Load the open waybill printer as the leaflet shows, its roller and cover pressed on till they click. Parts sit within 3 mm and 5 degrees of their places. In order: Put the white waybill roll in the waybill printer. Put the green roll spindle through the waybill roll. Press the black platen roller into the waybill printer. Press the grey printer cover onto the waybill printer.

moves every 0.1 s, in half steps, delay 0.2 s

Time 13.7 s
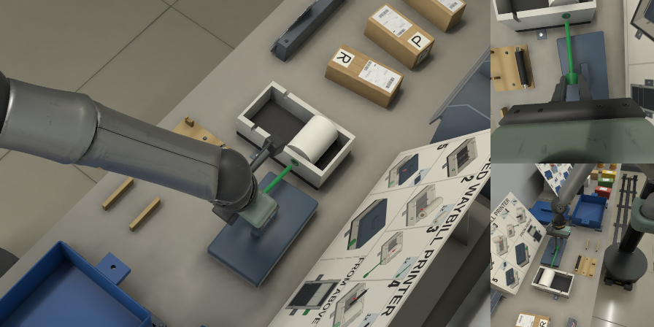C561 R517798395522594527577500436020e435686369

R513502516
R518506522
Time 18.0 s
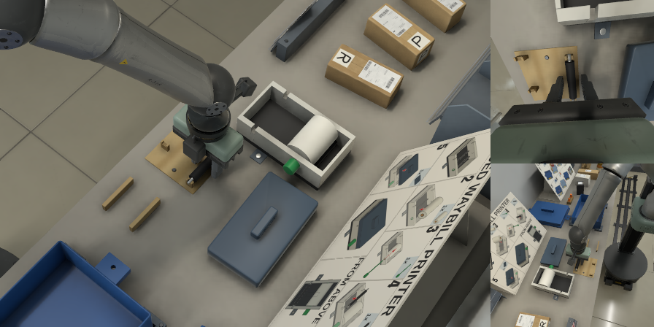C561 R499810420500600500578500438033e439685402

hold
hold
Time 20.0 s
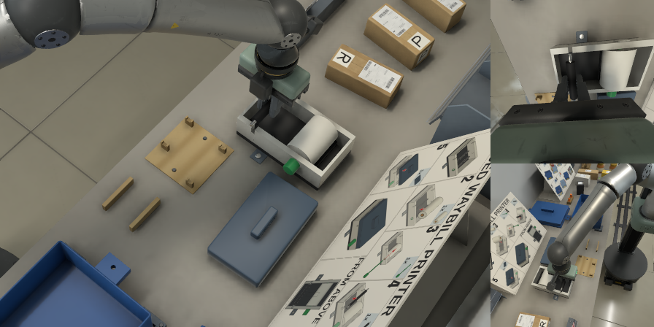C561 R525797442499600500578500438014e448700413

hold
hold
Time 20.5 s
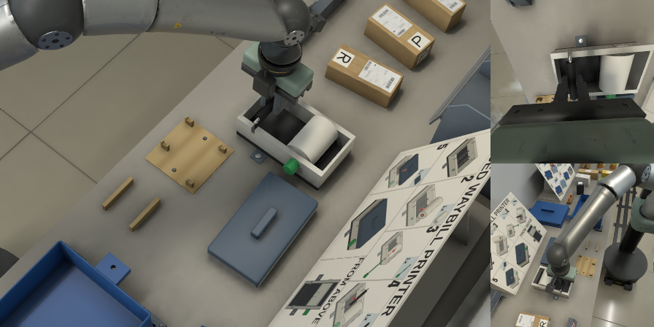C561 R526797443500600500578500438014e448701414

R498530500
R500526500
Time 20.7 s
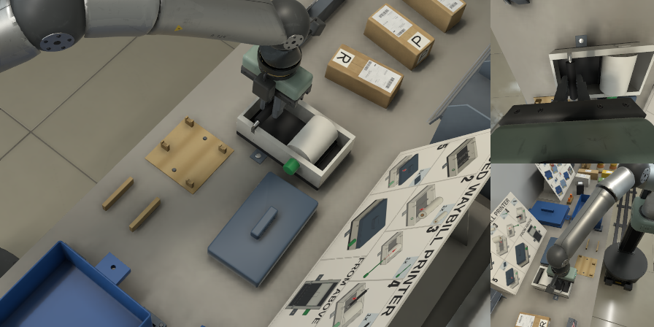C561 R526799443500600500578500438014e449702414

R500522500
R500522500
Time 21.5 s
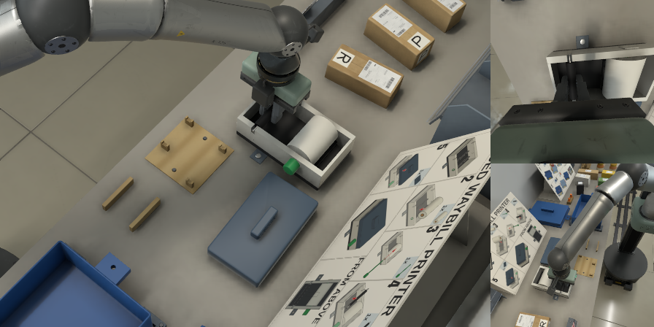C561 R526803443500600500578500438014e450704415

R500492500500500500513
hold
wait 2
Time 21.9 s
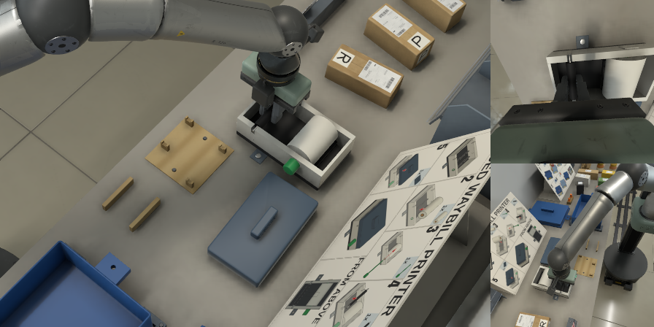C561 R526803443500600500578500438016e450704415

R500492498
R500474498
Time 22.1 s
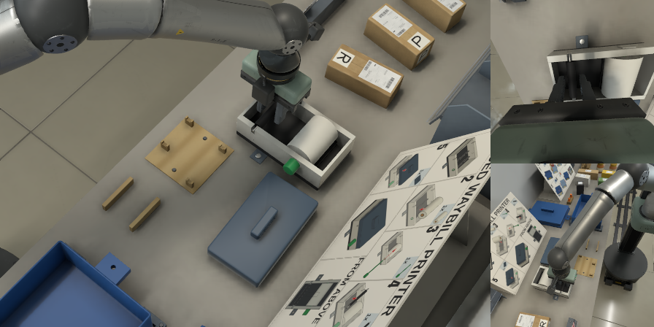C561 R526802443500600500578500438027e450704415

R497460484500500500510
R498456460
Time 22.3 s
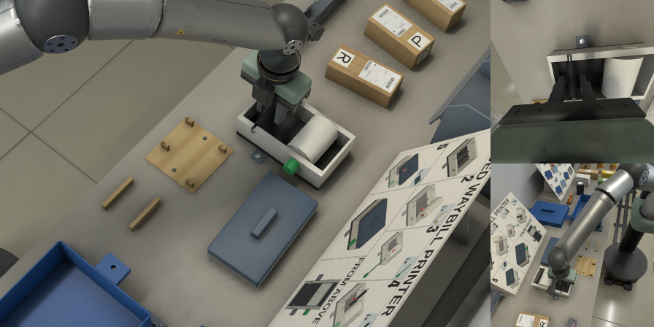C561 R526802443500600500578500438027e450703415

R497464432500498500500
R494482414500496500500
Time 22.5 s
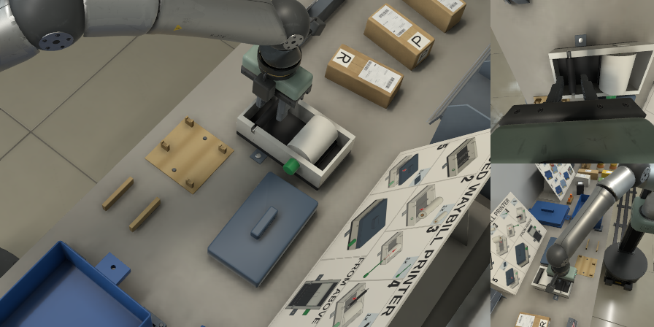C561 R526798442500600500579500438033e448701414

R495496404
R494500402500498500500
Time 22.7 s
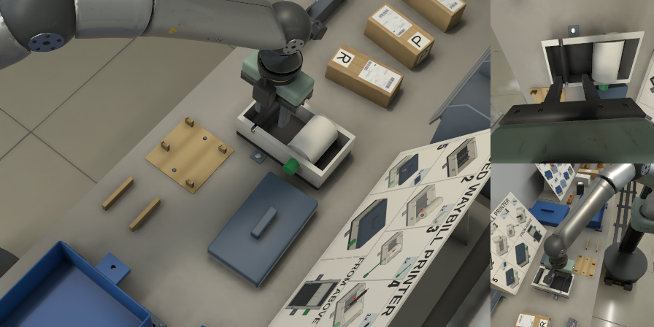C561 R525793434500600500579500439037e447697409

R494500402500496500500
R494498402500496500500
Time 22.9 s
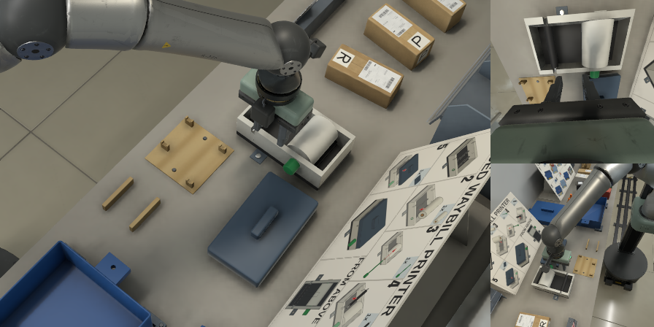C561 R525792423500600500580500439037e446694404

R495500406
R496498413500498500500
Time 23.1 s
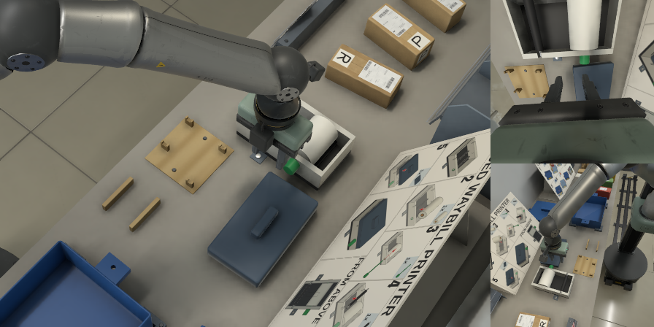C561 R524792413500600500580500441037e445692398

R497498432
R499500454500498500500
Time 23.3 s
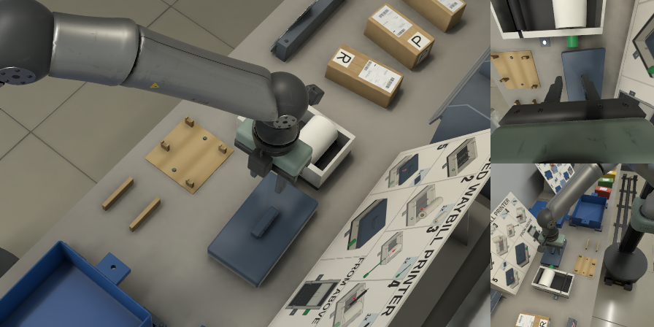C561 R523792402500600500581500441037e444691393

R498500476
R498500490
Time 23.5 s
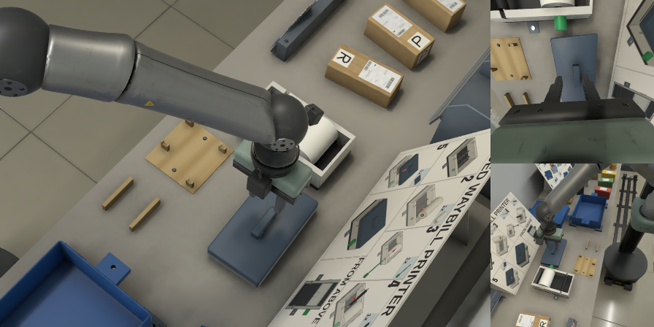C561 R523792394500600500581500442037e443690389

hold
hold
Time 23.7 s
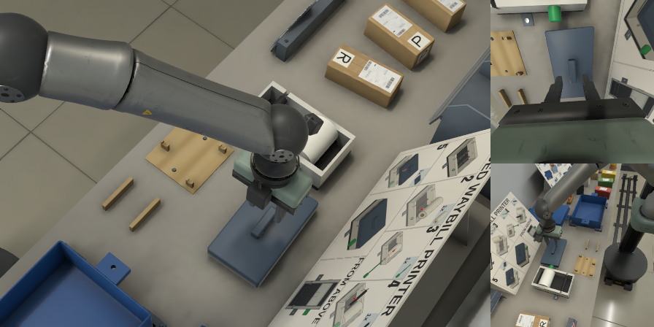C561 R523792391500600500582500442037e443690387

R500518500500500500495e507510493
R500536500
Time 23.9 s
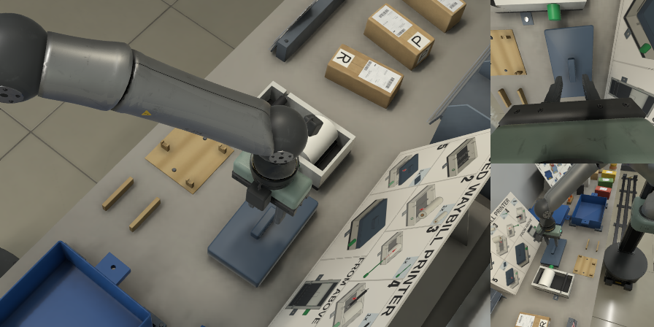C561 R523792391500600500582500442037e443690387

R500546500
R500544502
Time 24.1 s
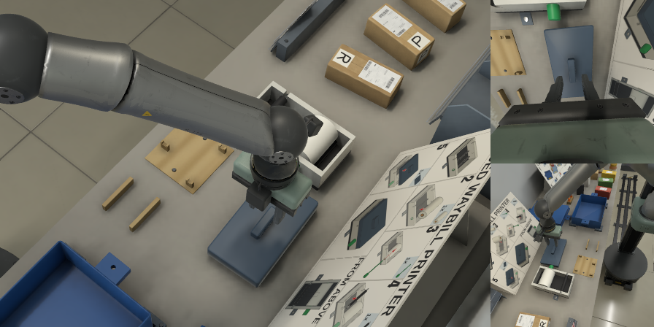C561 R523793391500600500582500443032e443691386

R500538500
R500526498
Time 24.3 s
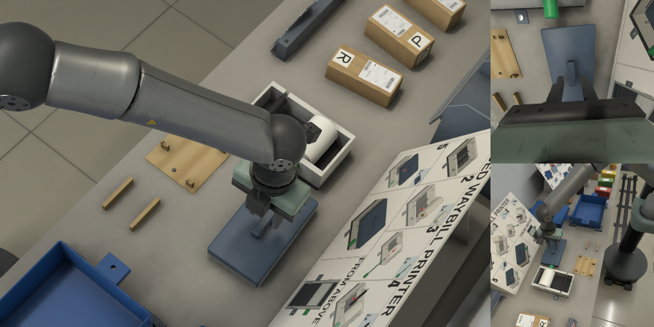C561 R523798391500600500582500442032e445693386

R500512500
hold
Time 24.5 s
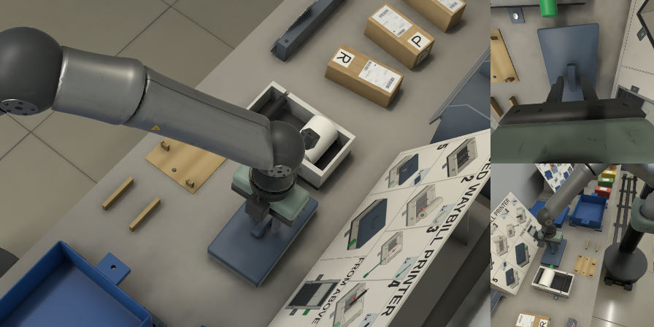C561 R523803391500600500582500442032e446695386

R500500500
R500500500500502500467
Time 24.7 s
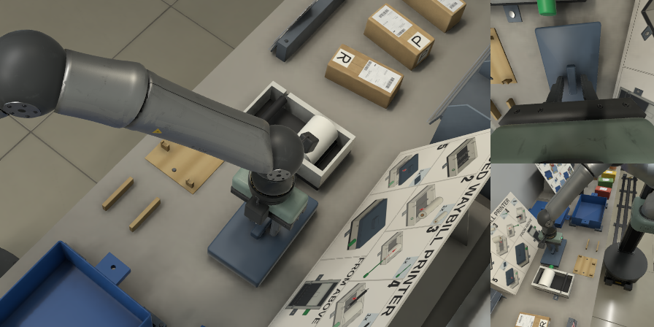C561 R523804391500600500582500442032e447696386

hold
hold
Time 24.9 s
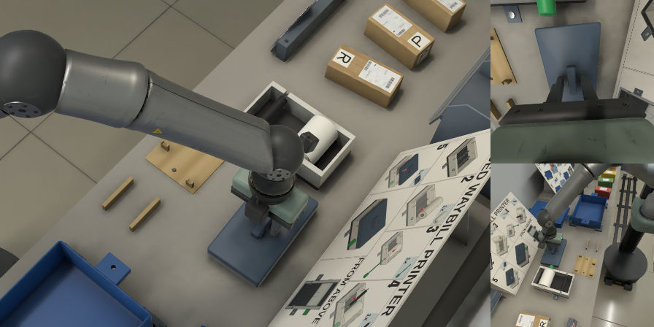C561 R523804391500600500582500442032e447696386

hold
hold
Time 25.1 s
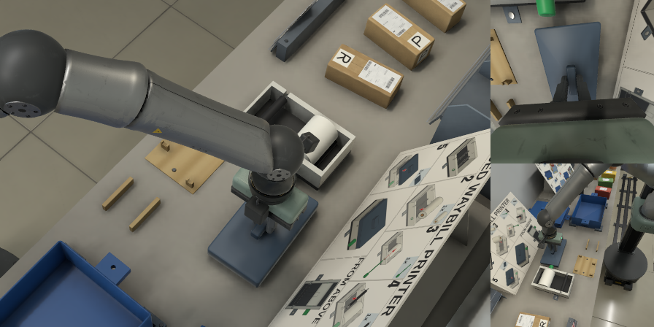C561 R523804391500600500581500442015e447696386

hold
R500492500500506500500
R500482500500514502500
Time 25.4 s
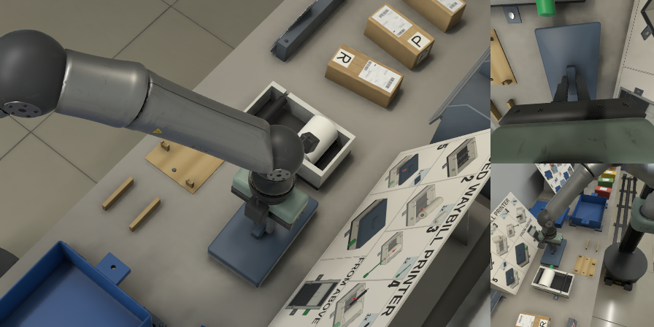C561 R523804391500600500581500442015e447696386

R500470500500524502500
R500462500500532502500
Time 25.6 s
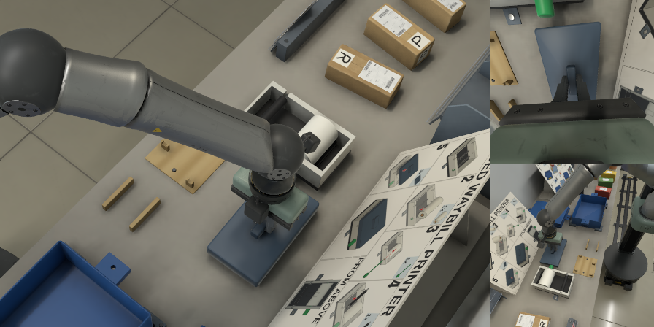C561 R523803391500600500579500439015e447696386

R500458502502534500500
R500460502502536500500
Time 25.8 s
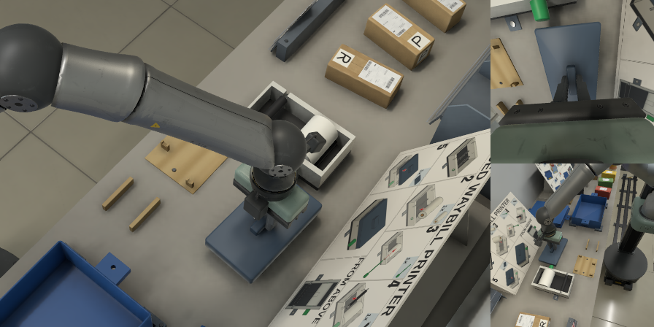C561 R523800391499600500572501431015e446695387

R501462504500536502500
R502466510500536502500
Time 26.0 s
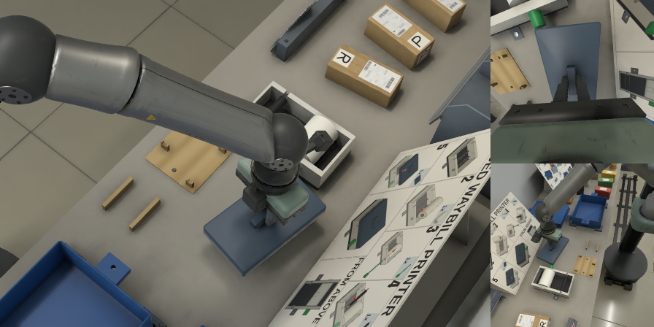C561 R523796391499600501565501424015e445692388

R502472514502536502500
R503476518502536502500
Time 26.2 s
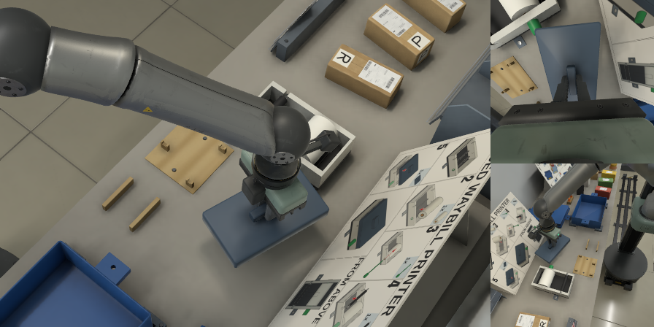C561 R523791391499600501551502414015e443691390

R505482521502536502500
R504484528502536502500
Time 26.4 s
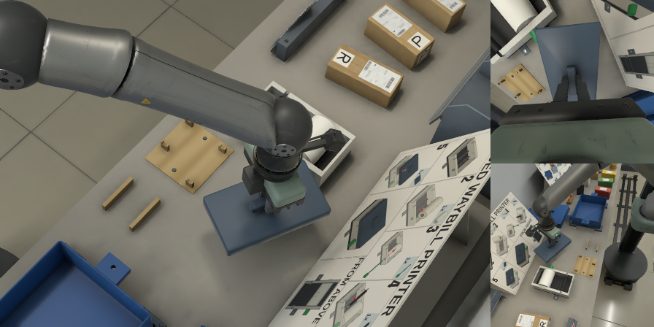C561 R523788393499600503538503408015e443690391

R505490530500536502500
R506496538500536500500
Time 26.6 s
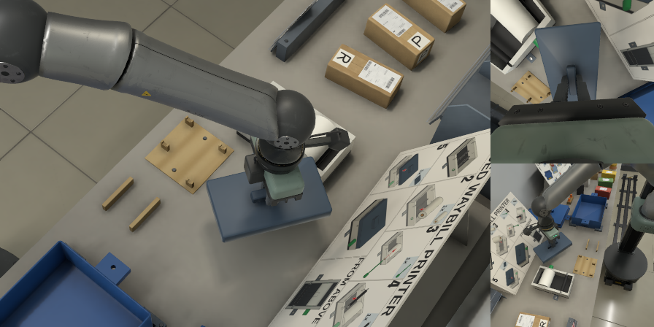C561 R524787395499600503528504404015e443689393

R506500540500536500500
R507500541502536502500
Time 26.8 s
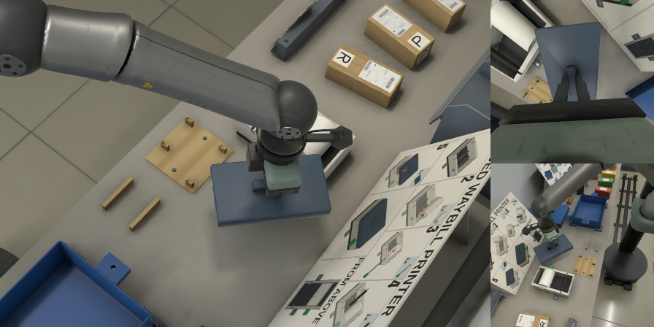C561 R524785398498600504514504401015e443689395

R509502541502536502500
R509502541502536502500
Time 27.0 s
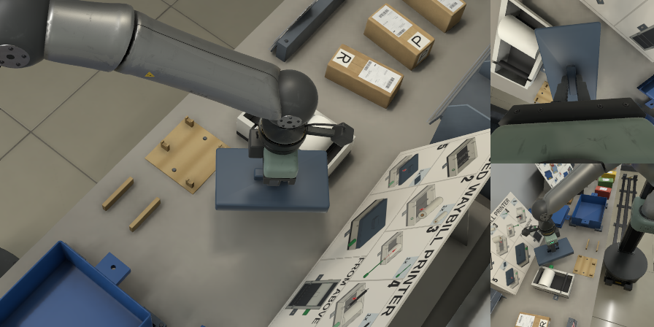C561 R525785403499600504500504400015e443690399

R509500543502536500500
R507500543500536500500
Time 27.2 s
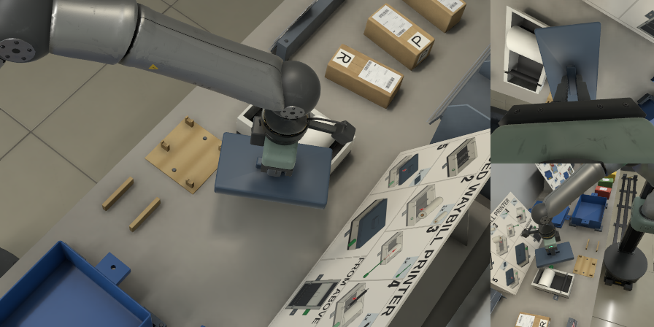C561 R526786409499600505483505402015e444691401

R507500541500536502500
R508500539502534502500
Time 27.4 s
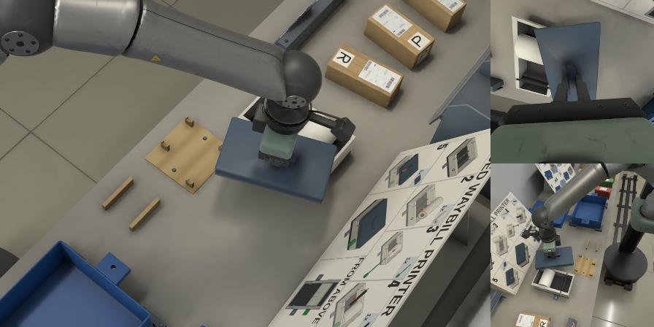C561 R527786413500600506469506405015e444692404

R508502537502532500500
R506502536502530500500
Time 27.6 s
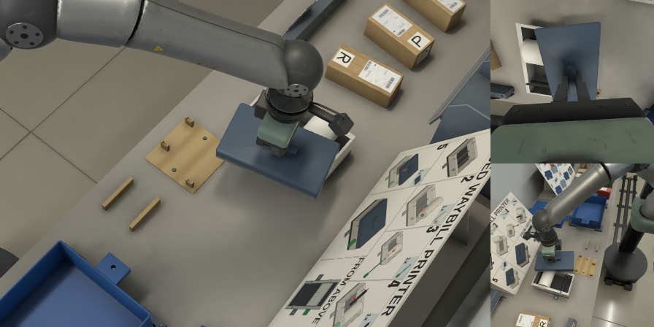C561 R528786418500600506456505410015e444693408

R504500528500522500500
R503500516500514500500
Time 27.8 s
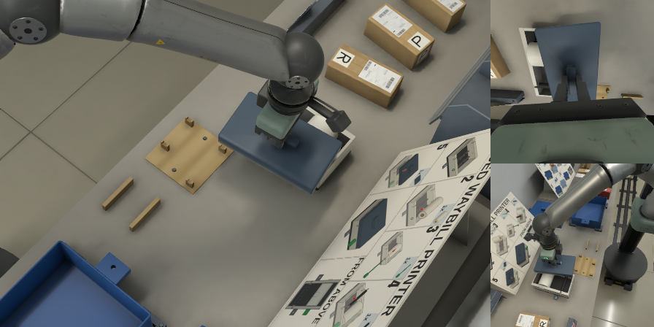C561 R529786422500600507446506416015e445694410

R501500506
hold
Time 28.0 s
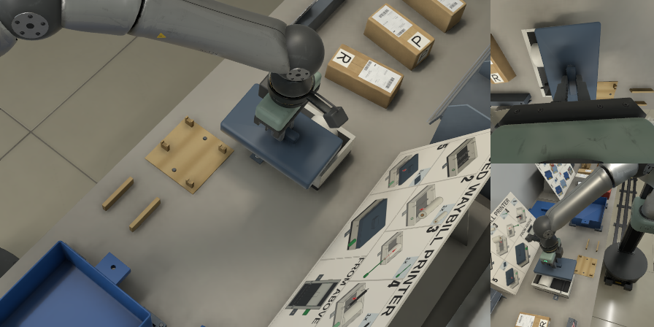C561 R529786425501600507440506421015e445694412

hold
hold
R510502513
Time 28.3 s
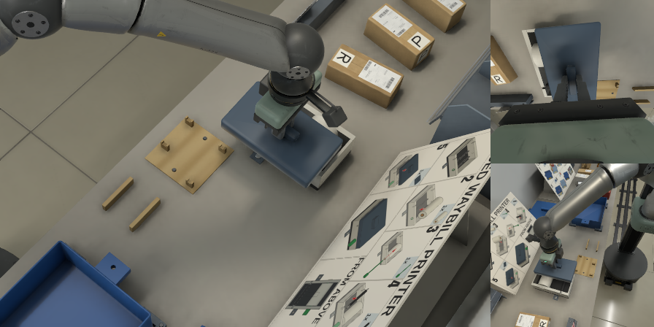C561 R529786425501600507438506422015e445694413

R520504525
R526508534
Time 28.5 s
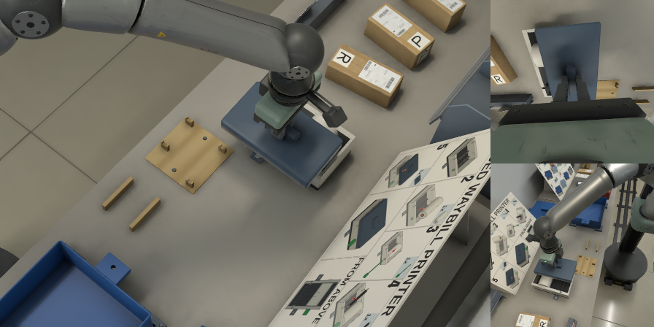C561 R529786425501600507438506422015e445694413

R528508536
R523506531
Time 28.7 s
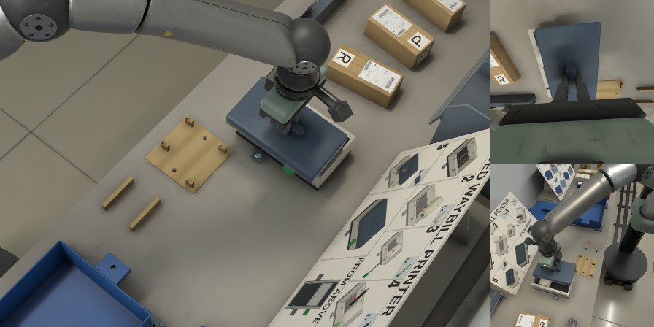C561 R532787429501600507438506422015e446697414

R516506522
R507510509
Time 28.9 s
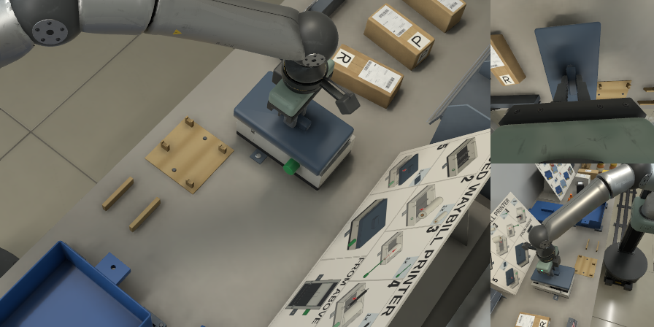C561 R535788433501600507438506421015e448702416

R504514501
R505510495
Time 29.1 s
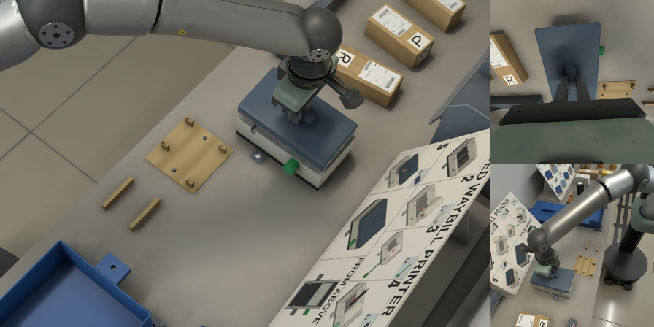C561 R536788434501600507438506421015e450705417

R507504495
R503504495497502496500
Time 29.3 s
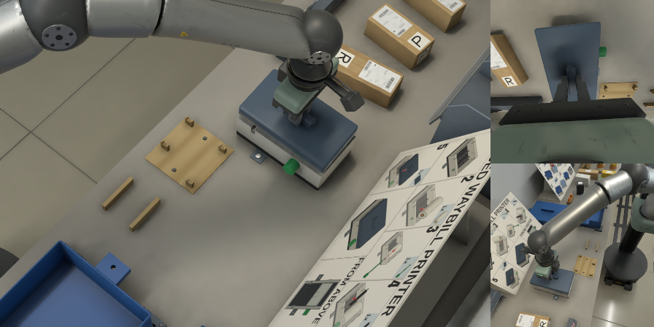C561 R537790434501600507438506421015e450706417

R499506496495500493500
R495504493495500495500
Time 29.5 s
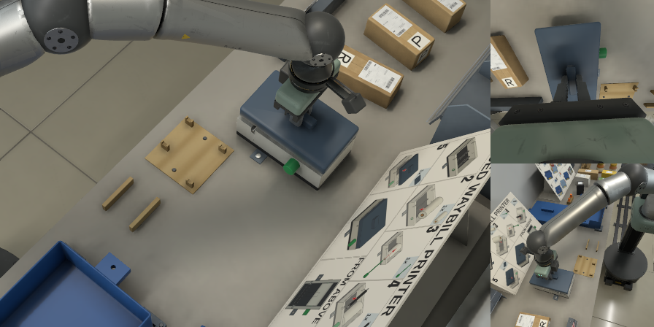C561 R537790434501600507438506422015e451707417

R493500491
R495500495496500501500
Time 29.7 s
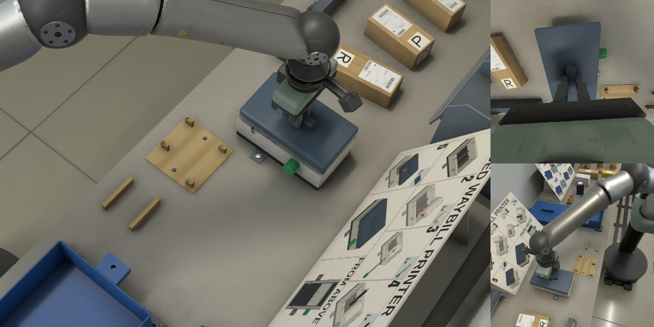C561 R537791434503600506438506422015e450705418

R497502496492500503500
R496506501491500506500
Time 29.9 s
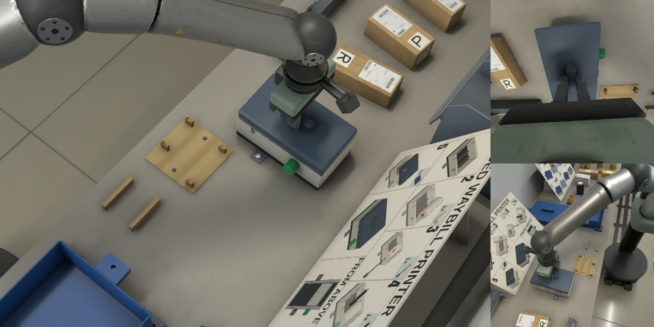C561 R536791433504600505438507422015e449704418

R496508501491500506500
R498510498
